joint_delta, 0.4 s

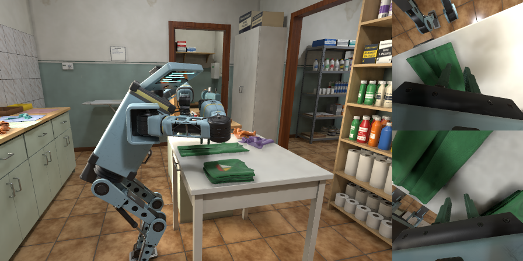R joints 121 35 -78 126 97 -100 33, 389 -117 918, 0 0 -100, 85 -53 -1, 31. L joints 152 29 -104 137 -72 72 69, 312 93 922, 1 0 -100, 55 84 0, 30. Torso joints 337. Base. Camera 61 -1280 1291, 22 94 -25, 97 -23 1

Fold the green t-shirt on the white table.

R504496490537504508474500 L497496498507494496682500 B500500500
